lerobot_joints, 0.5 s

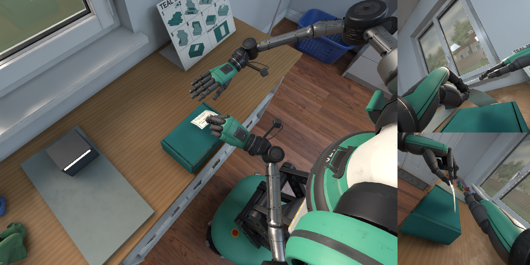R joints 88 53 -109 88 -15 37 82, 505 -101 902, 9 44 -89, 18 87 45, 29, tips 55 104 74, 27 143 97, 4 154 102, -18 145 98, -40 122 85. L joints -4 9 -52 118 91 62 -92, 427 8 955, 85 2 -52, -50 -27 -83, 0, tips 14 -39 124, 23 -48 125, 6 -53 125, -10 -43 56, -22 -42 51. Torso joints 283. Base. Camera 248 317 1545, 27 -37 -89, -77 -64 3
{"right_j1.pos": 87.7, "right_j2.pos": 53.0, "right_j3.pos": -109.2, "right_j4.pos": 88.3, "right_j5.pos": -14.7, "right_j6.pos": 37.5, "right_j7.pos": 82.2, "right_grip.pos": 30, "right_thumb_x.pos": 54.6, "right_thumb_y.pos": 104.2, "right_thumb_z.pos": 74.2, "right_index_x.pos": 26.8, "right_index_y.pos": 142.9, "right_index_z.pos": 97.0, "right_middle_x.pos": 4.1, "right_middle_y.pos": 153.7, "right_middle_z.pos": 101.9, "right_ring_x.pos": -17.8, "right_ring_y.pos": 144.8, "right_ring_z.pos": 97.7, "right_little_x.pos": -39.9, "right_little_y.pos": 122.5, "right_little_z.pos": 84.7, "left_j1.pos": -4.3, "left_j2.pos": 9.0, "left_j3.pos": -51.6, "left_j4.pos": 117.5, "left_j5.pos": 90.8, "left_j6.pos": 61.9, "left_j7.pos": -91.8, "left_grip.pos": 0, "left_thumb_x.pos": 14.0, "left_thumb_y.pos": -38.9, "left_thumb_z.pos": 123.9, "left_index_x.pos": 23.1, "left_index_y.pos": -47.8, "left_index_z.pos": 124.9, "left_middle_x.pos": 5.9, "left_middle_y.pos": -52.5, "left_middle_z.pos": 125.1, "left_ring_x.pos": -10.1, "left_ring_y.pos": -43.4, "left_ring_z.pos": 55.6, "left_little_x.pos": -22.0, "left_little_y.pos": -41.8, "left_little_z.pos": 50.7, "t1.pos": 283.0, "forward.pos": 0.0, "left.pos": 0.0, "turn_left.pos": 0.0}

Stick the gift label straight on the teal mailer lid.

{"right_j1.pos": 98.4, "right_j2.pos": 56.1, "right_j3.pos": -118.2, "right_j4.pos": 86.4, "right_j5.pos": -27.9, "right_j6.pos": 46.7, "right_j7.pos": 92.1, "right_grip.pos": 31, "right_thumb_x.pos": 55.2, "right_thumb_y.pos": 104.0, "right_thumb_z.pos": 74.2, "right_index_x.pos": 26.7, "right_index_y.pos": 142.9, "right_index_z.pos": 97.1, "right_middle_x.pos": 4.3, "right_middle_y.pos": 152.8, "right_middle_z.pos": 102.3, "right_ring_x.pos": -17.9, "right_ring_y.pos": 144.8, "right_ring_z.pos": 97.7, "right_little_x.pos": -39.8, "right_little_y.pos": 122.5, "right_little_z.pos": 84.7, "left_j1.pos": -1.9, "left_j2.pos": 2.1, "left_j3.pos": -50.9, "left_j4.pos": 110.7, "left_j5.pos": 86.6, "left_j6.pos": 67.3, "left_j7.pos": -98.5, "left_grip.pos": 1, "left_thumb_x.pos": 15.5, "left_thumb_y.pos": -48.7, "left_thumb_z.pos": 120.5, "left_index_x.pos": 22.0, "left_index_y.pos": -42.8, "left_index_z.pos": 123.3, "left_middle_x.pos": 5.6, "left_middle_y.pos": -48.8, "left_middle_z.pos": 123.3, "left_ring_x.pos": -10.2, "left_ring_y.pos": -43.7, "left_ring_z.pos": 55.4, "left_little_x.pos": -21.3, "left_little_y.pos": -41.0, "left_little_z.pos": 51.2, "t1.pos": 283.0, "forward.pos": 0.0, "left.pos": 0.0, "turn_left.pos": 0.0}
